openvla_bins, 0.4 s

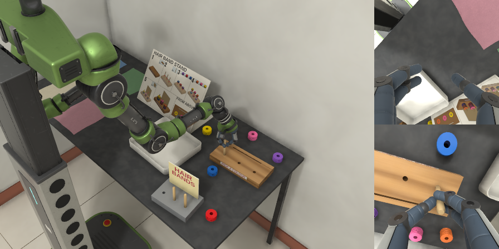R 182 89 1827, 0 73 69, -95 -22 24, 0, tips 0 -8 145, 12 3 146, -12 8 146. L -365 -102 1886, 0 73 68, -1 -68 73, 50, tips 0 34 145, 12 -33 146, -12 -33 146. Base. Camera 2214, 0 -73 -69

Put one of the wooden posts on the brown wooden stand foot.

129 132 132 128 128 128 0 128 128 128 128 128 128 128 128 128 128 128 128 128 128 128 101 128 128 128 128 128 128 128 128 128 128 128 128
